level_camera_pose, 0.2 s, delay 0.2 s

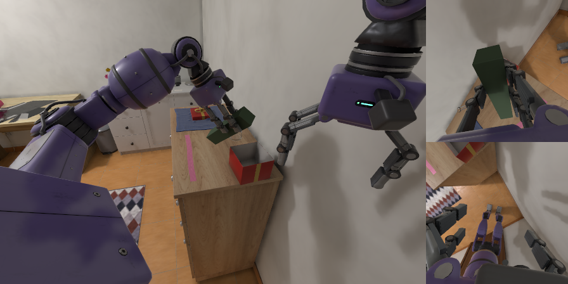R 201 217 229, 0 100 0, 84 0 -54, 128. L 65 277 514, 54 84 8, -44 36 -82, 41. Camera 533, 0 57 82, 100 0 0
R550554307500600500584500446128 L516569378554584508456536418041

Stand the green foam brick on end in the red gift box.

L522564380568572509479531407037
